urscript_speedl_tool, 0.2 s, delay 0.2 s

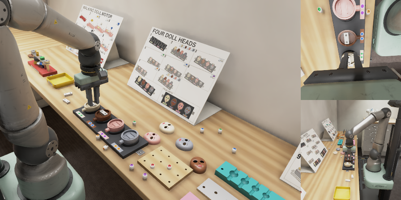R -189 487 780, 0 100 0, -73 1 -69, 17. Base. Camera 558, 3 52 86, 100 -5 0

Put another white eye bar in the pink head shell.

speedl(in_tool([-0.245, 0.040, 0.010, 0.01, 0.02, -0.17]), a=5)
rq_move(216)
set_base([0.000, 0.000, 0.00])
